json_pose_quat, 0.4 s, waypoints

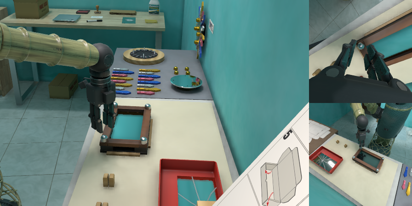R 692 -133 125, 0 0 -100, 71 70 1, 34. Base. Camera 866 -1093 694, 0 89 -45, 100 2 3
{"arm": {"position": [0.692, -0.133, 0.125], "rotation": [0.001, 0.384, 0.923, 0.002], "gripper": 0.034}, "base": [0.000, 0.000, 0.000]}

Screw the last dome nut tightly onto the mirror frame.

{"arm": {"position": [0.626, -0.143, 0.192], "rotation": [0.003, 0.384, 0.923, 0.004], "gripper": 0.078}}
